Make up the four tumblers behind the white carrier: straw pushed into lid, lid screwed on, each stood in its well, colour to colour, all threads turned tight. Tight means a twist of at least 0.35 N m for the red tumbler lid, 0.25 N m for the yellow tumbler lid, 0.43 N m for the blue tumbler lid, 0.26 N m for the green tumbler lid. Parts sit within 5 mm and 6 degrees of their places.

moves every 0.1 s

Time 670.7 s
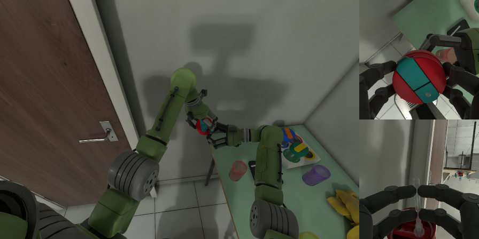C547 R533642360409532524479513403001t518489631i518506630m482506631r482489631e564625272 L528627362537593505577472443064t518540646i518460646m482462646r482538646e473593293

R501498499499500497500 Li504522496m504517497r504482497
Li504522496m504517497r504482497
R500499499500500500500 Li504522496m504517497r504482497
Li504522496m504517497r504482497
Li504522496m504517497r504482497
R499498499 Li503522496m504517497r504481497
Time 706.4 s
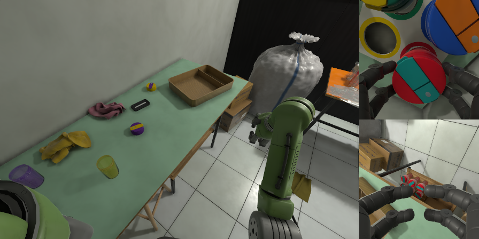C547 R581624352512587548468549419013t518485631i518514631m482514630r482485631e560619264 L296646283492600501492501400062t519538646i518460646m482463646r482537646e377587267

Li507555476m507551477r507449476
Li507555476m507551477r507449476
Li507555476m507551477r507449476
Li507555476m507551477r507449476
Lt499476495i503536490m503533490r503467490
Lt500496500i501507500m501506500r501494500
Lt500501500i500499500m500499500r500501500
Lt500501500i500499500m500499500r500501500
Lt500501500i500499500m500499500r500501500
L501499499t500502500i500499500m500499500r500501500
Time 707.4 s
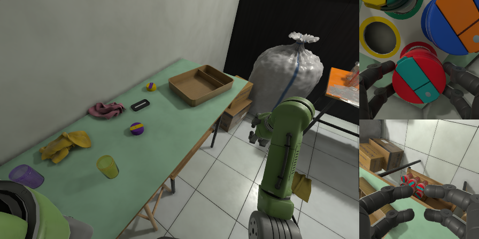C547 R581624352512587548468549419013t518485631i518514631m482514630r482485631e559619264 L296646283492600501492501400067t519541646i518458646m482461646r482539646e377587267

Lt500507500i500494500m500492500r500508500
Lt499509500i500491500m500489500r500511500
Lt499506500i500494500m500492500r500508500
Lt500501500i500499500m500497500r500503500
L502496498
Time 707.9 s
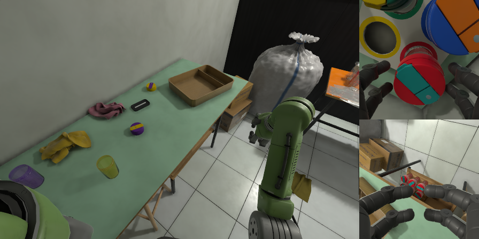C547 R581624352512587548468549419013t518485631i518514631m482514630r482485631e560619264 L296646283492600501492501400083t518549646i518450646m482451647r482549647e377587267

L502490498r500499500
L503480499
L504466499
L505461499
L504465498
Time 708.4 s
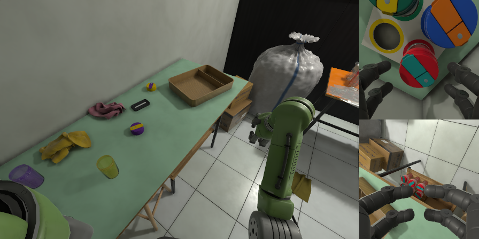C547 R581624352512587548468549419013t518485631i518514631m482514630r482485631e560619264 L297634283491600501492501400080t519548646i518452646m482451647r482548647e377583267

L503477498
hold
L501497499
hold
hold
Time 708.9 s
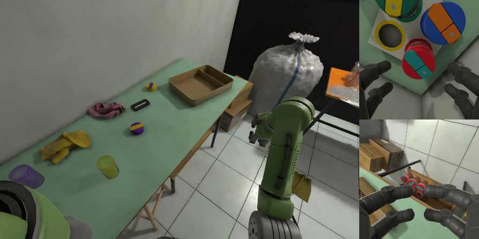C547 R581624352512587548468549419013t518485631i518514631m482514630r482485631e560619264 L297629283492600501492501400080t519548646i518452646m482451647r482548647e377579267

L502499499
hold
R501496499 L502496499
R501489499e499490499 L501489499e499493500
R501481499e499482499 L501481499e499484500
R501475498e500477500 L501474498e499476500
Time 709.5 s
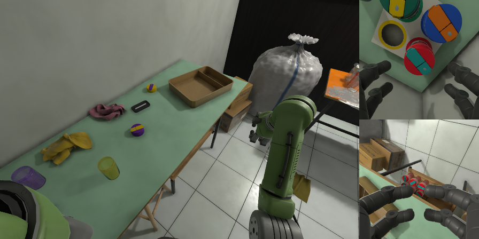C547 R581623352512587548468550419013t518485631i518514631m482514630r482485631e560618264 L297628283492600501492501400080t519548646i518452646m482451647r482548647e377579267

R501473498e500476501 L502472498e499474500
R501474499e500476501 L501473498e499475500
R501476500e499477500 L501475499e499477500
R501478499e499478499 L501478499e499478500
R500478499e499479499 L501478499e500478500
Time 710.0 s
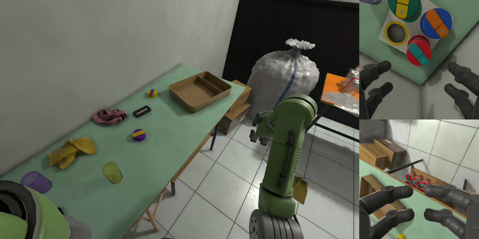C547 R581622352512587548468549419013t518485631i518514631m482514630r482485631e560619265 L297627283492600501492501400080t519548646i518452646m482451647r482548647e377580267

R500478499e499479499 L501478499e500478500
R501481499e499481498 L501480499e500480500
R501488499e499486497 L502487499e500486500
hold
R501500498
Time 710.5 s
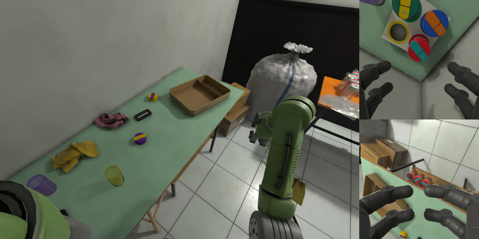C547 R581623352512587549468549419013t518485631i518514631m482514630r482485631e559618264 L297628283492600501492501400080t519548646i518452646m482451647r482548647e377580267

hold
hold
R501499499
R501500499500503502500 L502502497
R501503499500509505500 L505509495500500501500
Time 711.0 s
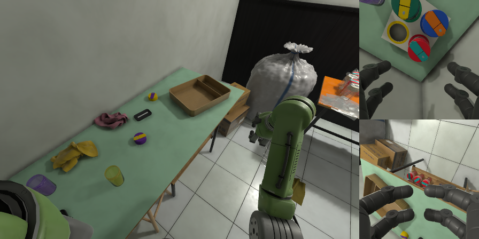C547 R581623352512587548464549420013t518485631i518514631m482514630r482485631e560618264 L298629283492600501492501400080t519548646i518452646m482451647r482548647e377580267

R501508499499519511500 L509522492501502502500
R501514500499530517500 L514536489501503503500
R501517500498539520500 L517546487500504504500
R501519500497543522500 L518549486500504505500
R502519500497546522500 L516543487500504504500
